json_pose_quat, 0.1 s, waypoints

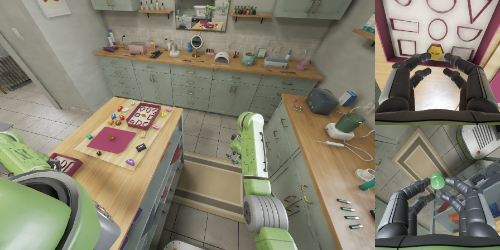R 558 -116 102, 0 -1 -100, -79 61 0, 25, tips 18 -20 146, 18 21 146, -18 14 145, -18 -14 145. L 238 746 80, 1 0 -100, 100 9 1, 25, tips 19 21 146, 18 -21 146, -18 -21 146, -18 21 146. Base. Head 15 45. Camera 111 24 737, 68 18 -71, 26 -97 0
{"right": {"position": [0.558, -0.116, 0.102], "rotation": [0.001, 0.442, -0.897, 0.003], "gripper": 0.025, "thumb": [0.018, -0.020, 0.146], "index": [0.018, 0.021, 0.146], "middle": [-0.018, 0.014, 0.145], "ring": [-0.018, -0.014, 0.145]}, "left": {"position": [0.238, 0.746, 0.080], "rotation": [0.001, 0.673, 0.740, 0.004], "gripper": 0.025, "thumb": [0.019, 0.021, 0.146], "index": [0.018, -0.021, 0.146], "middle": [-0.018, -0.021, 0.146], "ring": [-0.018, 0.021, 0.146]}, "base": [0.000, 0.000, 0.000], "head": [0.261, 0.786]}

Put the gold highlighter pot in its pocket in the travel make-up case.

{"right": {"position": [0.559, -0.116, 0.101], "rotation": [0.000, 0.445, -0.896, 0.002], "gripper": 0.011, "thumb": [0.018, -0.015, 0.145], "index": [0.018, 0.014, 0.145], "ring": [-0.018, -0.013, 0.145]}, "left": {"position": [0.307, 0.682, 0.090], "rotation": [0.002, 0.432, 0.902, 0.002], "gripper": 0.027}, "head": [0.258, 0.784]}
